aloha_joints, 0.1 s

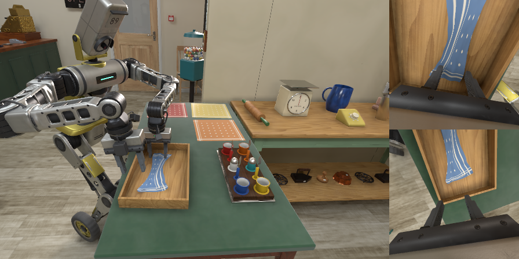R joints 88 55 -77 86 -93 91 -86, 521 -310 127, 15 8 -99, 88 45 17, 50. L joints 82 -5 -89 66 82 -89 9, 451 -90 22, 0 0 -100, -89 -46 0, 52. Torso joints 288. Base. Camera 909 -700 543, -38 80 -46, 89 45 4
[1.427, -0.088, -1.546, 1.160, 1.426, -1.553, 0.155, 0.48, 1.529, 0.959, -1.342, 1.504, -1.618, 1.593, -1.506, 0.46, 0.288, 0.000, 0.000, 0.000]

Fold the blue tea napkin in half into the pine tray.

[1.427, -0.088, -1.545, 1.160, 1.426, -1.553, 0.155, 0.40, 1.529, 0.959, -1.342, 1.504, -1.618, 1.593, -1.506, 0.46, 0.288, 0.000, 0.000, 0.000]
